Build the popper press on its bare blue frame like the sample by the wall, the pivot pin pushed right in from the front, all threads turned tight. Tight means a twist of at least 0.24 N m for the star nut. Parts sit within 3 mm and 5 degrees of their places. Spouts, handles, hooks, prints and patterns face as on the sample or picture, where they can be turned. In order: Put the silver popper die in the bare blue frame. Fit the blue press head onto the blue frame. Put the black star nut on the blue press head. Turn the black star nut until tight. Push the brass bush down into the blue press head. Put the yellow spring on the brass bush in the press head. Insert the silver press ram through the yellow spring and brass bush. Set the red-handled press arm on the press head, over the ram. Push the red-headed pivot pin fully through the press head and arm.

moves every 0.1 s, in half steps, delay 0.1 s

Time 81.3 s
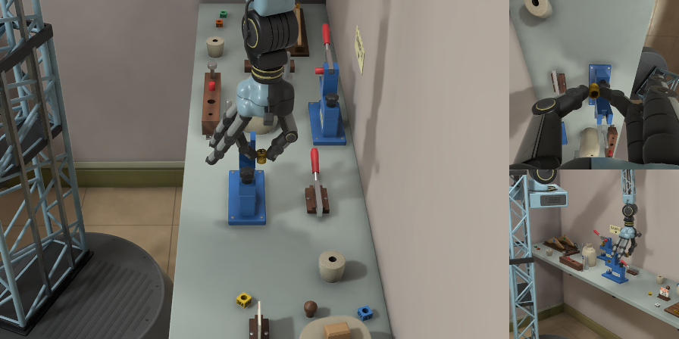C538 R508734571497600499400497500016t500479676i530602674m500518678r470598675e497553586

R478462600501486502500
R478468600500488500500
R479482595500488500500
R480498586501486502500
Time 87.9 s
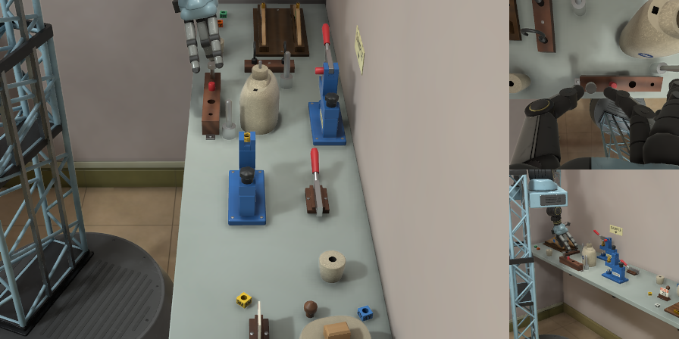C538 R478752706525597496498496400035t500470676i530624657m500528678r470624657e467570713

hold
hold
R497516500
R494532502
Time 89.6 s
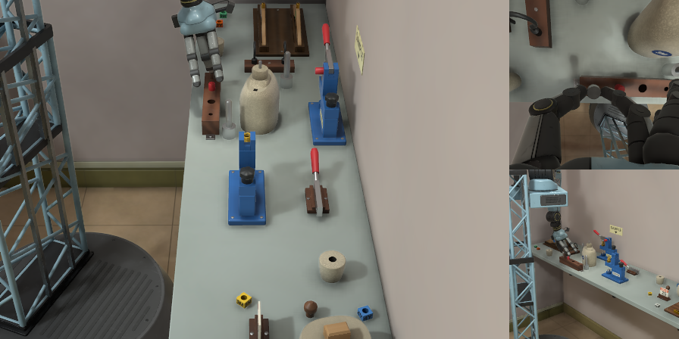C538 R477761707526597496499497400023t500475676i530624657m500521679r470624657e470580714

Rt500505498i500494505m500491496r500494505
Rt500508497i500493506m500488495r500493506
Ri500492506r500492506
Rt500508497i500492506m500488496r500492506
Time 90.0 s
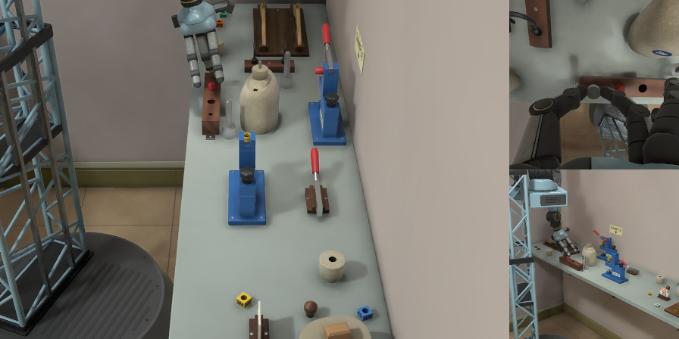C538 R477761707526597496499496400021t500476676i530619662m500520678r470619662e470580714

R500496500i500492506r500492506
R500480500i500492505r500492505
R500460500i500492505r500492505e486460499
R500440500i500492505r500492505e479440496
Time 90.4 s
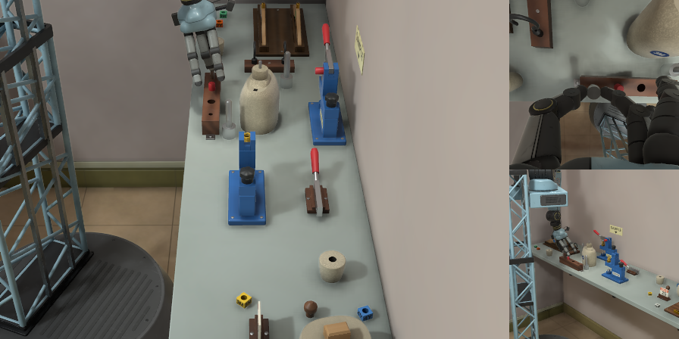C538 R477758707526597497499497400021t500476676i530609669m500520678r470609669e470578714

R500428500i500492505r500492505e475428495
R500422500i500492504r500492504e471422493
R499424498500502500500e468424490
R501432494i500495502r500495502e471432487
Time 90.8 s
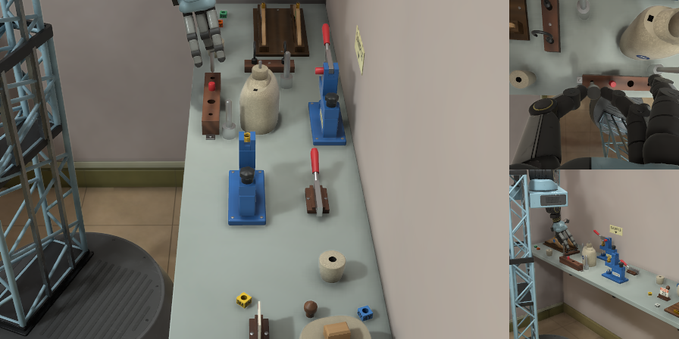C538 R477743707526597497499497400021t500476676i530599674m500520678r470599674e465564713

R506440485e480442482
R511450460500506500500
R516458431500514500500
R521466408500522500500
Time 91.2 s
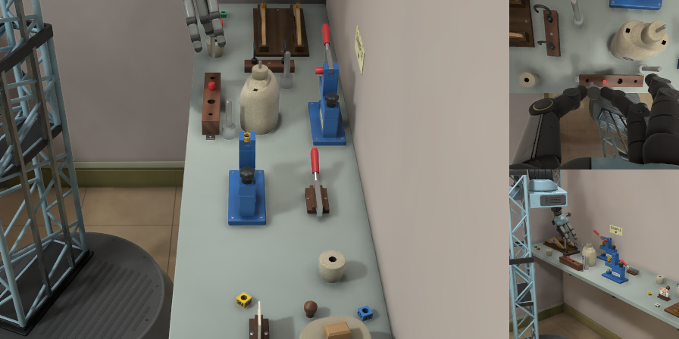C538 R478731701526596496496497400021t500476676i530596676m500520678r470596676e462550708

R524474400500528500500
R525478397500530500500
R523482396498530501500e547484431
R524484393498532501500e544486431
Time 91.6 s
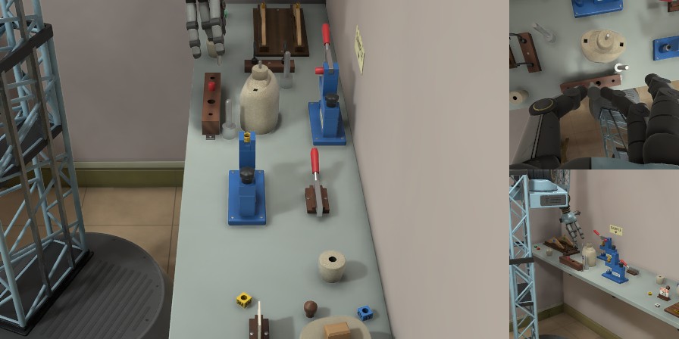C538 R483726680524597491476497403021t500476676i530596676m500520678r470596676e474545691

R525484395500532500500e545488422
R525486395499532498500e543488416
R525486395497530500500e539488414
R525488395498530501500e534488415
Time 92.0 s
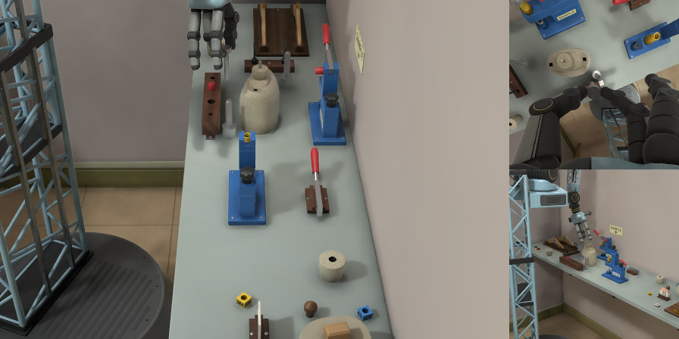C538 R488723660522597486456497410021t500476676i530596676m500520678r470596676e484542674

R525488395500532500500e529488415
R525488395500532500500e523488417
R525488395500530500500
R525492395498530501500
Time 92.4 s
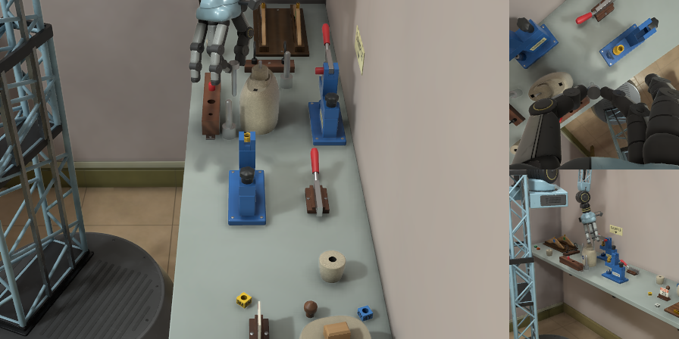C538 R493720634517597481435497424021t500476676i530596676m500520678r470596676e490539655

R525498395497532500500
R524504403499532498500
R522512413500530500500
R515520436500524500500
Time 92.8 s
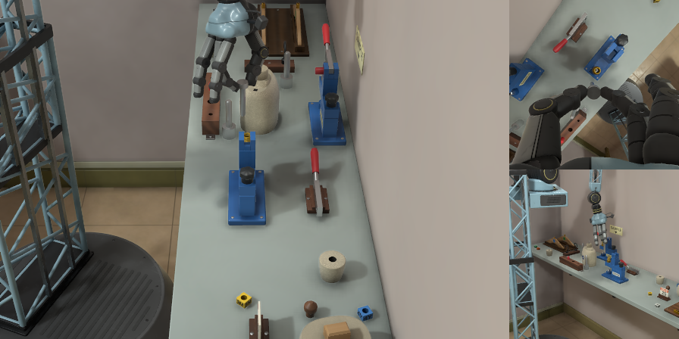C538 R499721612513597477419497441021t500476676i530596676m500520678r470596676e494539638

R509522464500518500500
R504514489
R500504497
hold
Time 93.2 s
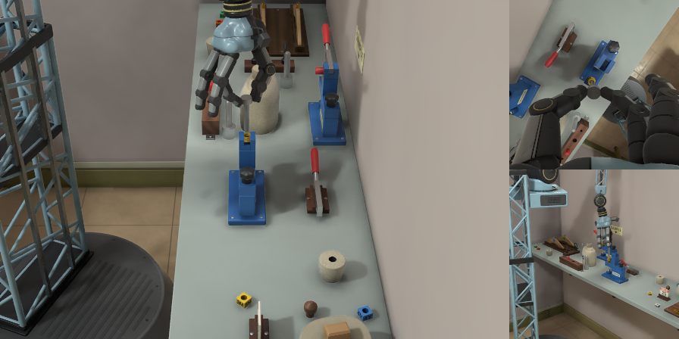C538 R500724605510597476413497450021t500476676i530596676m500520678r470596676e497543630

hold
R501510502
R504522502
R504528502
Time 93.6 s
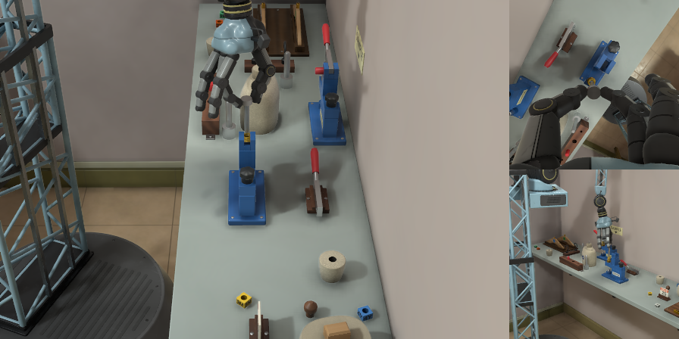C538 R500726605510597476413497450021t500476676i530596676m500520678r470596676e498543630

R501530502
R498530501e515532503
R500528500e514532504
R500528500e514530499
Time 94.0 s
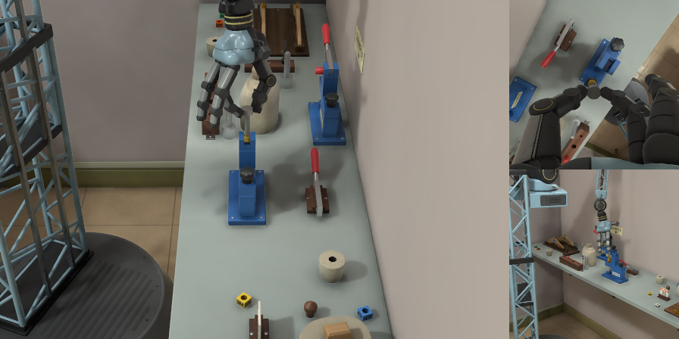C538 R501732605510597476413497450021t500476676i530596676m500520678r470596676e501550630

R500530500e515530493
R497530500e514532491
R500528500e512530490
R500528500e512530490
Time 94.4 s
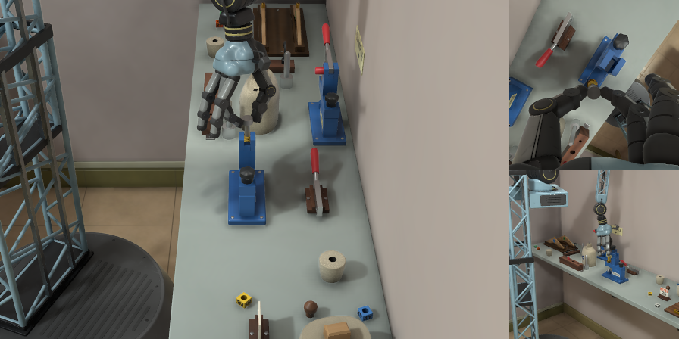C538 R501739605510597476413497450021t500476676i530596676m500520678r470596676e504557629

R500528500e511530491
R497528500e511530494
R500524500e509526492
R500514500e506516495
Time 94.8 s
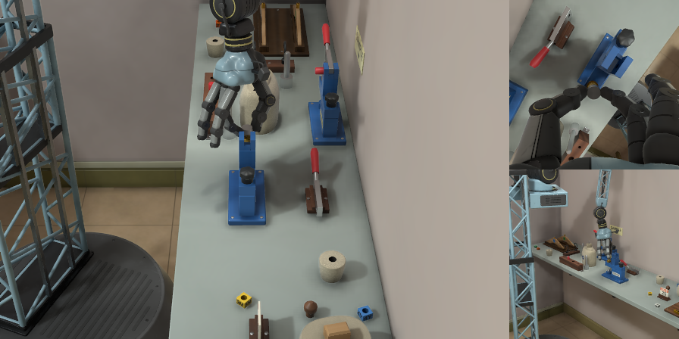C538 R501745605510597476413497450021t500476676i530596676m500520678r470596676e507563628

Re502504499
hold
hold
R500500500t500507498i500499501r500499501
Rt500498502i500504498m500499501r500504498
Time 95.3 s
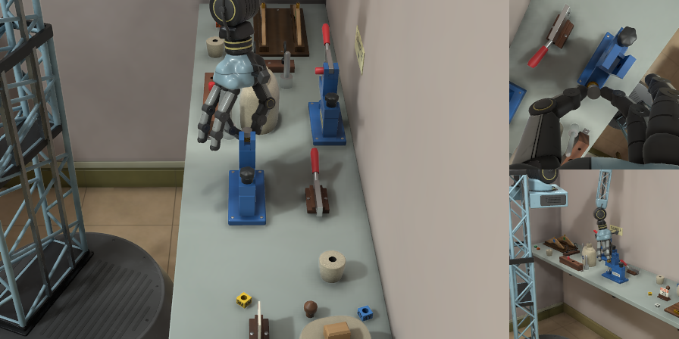C538 R501746605510597476413497450021t500476676i530596676m500520678r470596676e508565627

Rt500473508i500514493m500525507r500514493
Rt500450506i500520488m500545506r500517490
Rt500444500i500520487m500553501r500516490
Rt500456494i500515489m500545495r500515489
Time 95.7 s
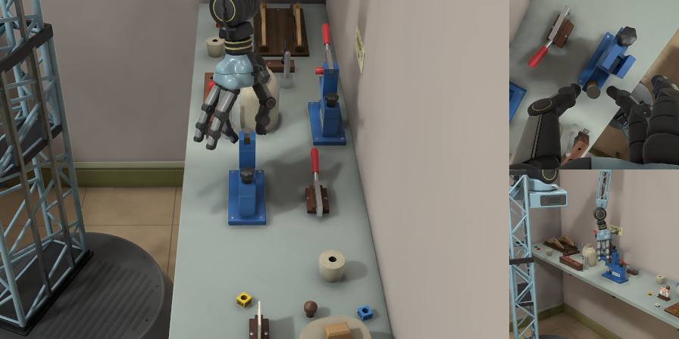C538 R501746605510597476413497450066t500454683i530608670m500543685r470607670e508565627

Rt500473493i500510492m500529493r500513490
Rt500486495m500515495
Rt500493497
R500498500t500498498m500501499
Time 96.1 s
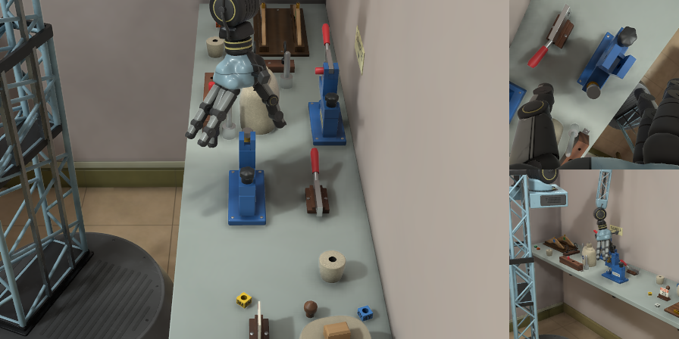C538 R501746605510597476413497450152t500411678i530624658m500588679r470624658e508565627

R502482499498502501500t500503499m500496500
R507464496498506501500t500507499m500492500
R518454493500508500500t500509500m500490500
R530452486500510500500t500510499m500490499
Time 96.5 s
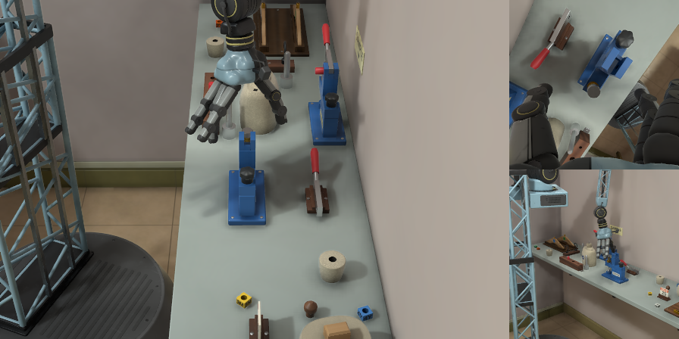C538 R501742605509596475413496452148t500413676i530624657m500585679r470625657e506561629

R542456481500512500500t500509499m500490499
R550462482500512500500t500507500m500490500
R553472480498510501500t500506500m500490500
R557478474498510501500t500506500m500489500
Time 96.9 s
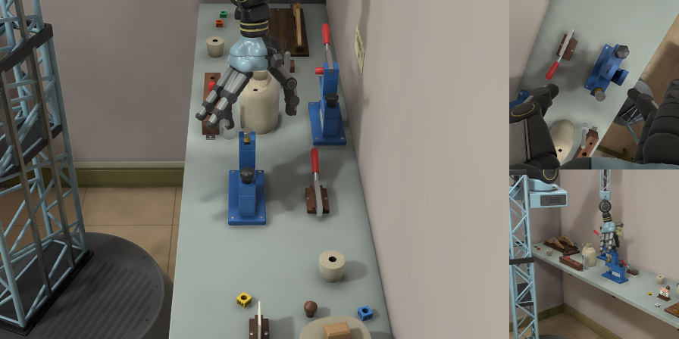C538 R508734602508597475409497458126t500423676i530624657m500573678r470625657e502552634

R557484474499510498500t500507500m500489500
R558488473499510498500t500508500m500489500
R560492472498512501500t500508500m500489500
R561494476498510501500t500509500m500489500
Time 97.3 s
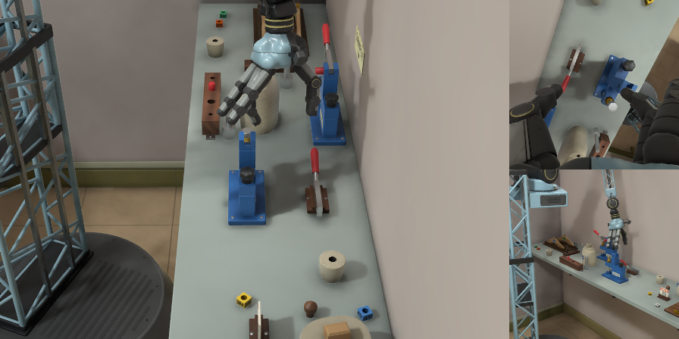C538 R520730597506596474406496465106t500430676i530624657m500560678r470625657e501552643

R561498476499510498500t500509499m500489495
R557504472499510498500t500509500m500489490
R557514472499512498500t500509500m500489486
R552526478499510498500t500509500m500490487
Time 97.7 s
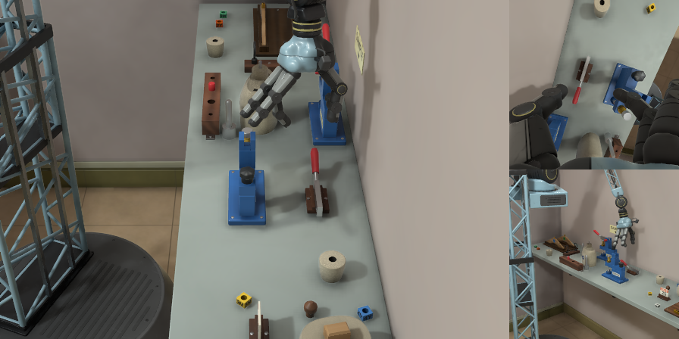C538 R534729590503596474404496474079t500441676i530624657m500543673r470625657e502559652

R541540484499510498500t500509498m500490492
R529552484499510498500t500510493m500490497
R514560491499510498500t500511488m500490499
R506562498499510498500t500511484m500494499
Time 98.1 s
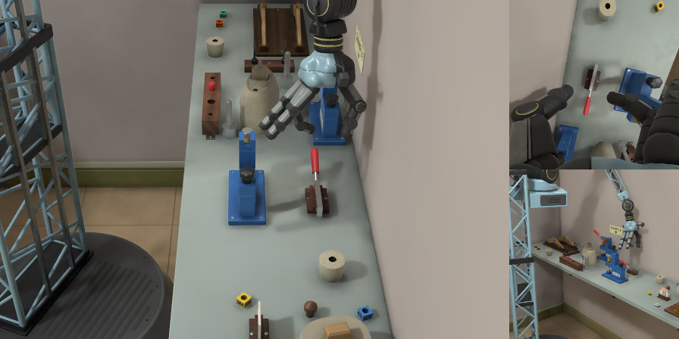C538 R543737586501596473402496482054t500452674i530624657m500530661r470625657e505573655

R500564500499510498500t500510488m500494500
R499564498500510500500t500509493m500496500
R498564501500510500500t500507498
R500564500499510498500t500506500
